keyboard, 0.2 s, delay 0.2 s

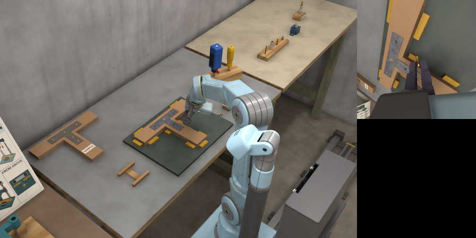R 45 1050 1219, -27 92 29, 96 29 0, 8. Base. Camera 1107, 1 66 75, 100 -1 0

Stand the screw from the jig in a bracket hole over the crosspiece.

> a15 r1 s4 k9 e11 j7 x8
